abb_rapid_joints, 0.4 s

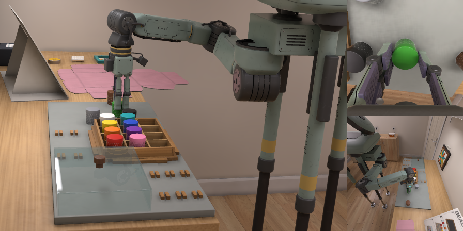R joints 96 97 -76 117 -77 99 -167, 566 -250 65, 0 0 -100, 17 -99 0, 40. Torso joints 577. Base. Camera 816 1448 576, -23 -92 -30, -97 22 6
MoveAbsJ [95.5,97.3,-76.4,116.9,-77.3,98.6,-166.7], vmax, fine, tool0;
g_MoveTo 40.3;
Set_torso [576.6];
Set_base [0.0,0.0,0.0];

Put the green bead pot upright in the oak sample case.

MoveAbsJ [94.7,100.6,-70.7,114.5,-71.9,102.6,-169.6], vmax, fine, tool0;
g_MoveTo 30.7;
Set_base [-0.1,0.0,0.0];
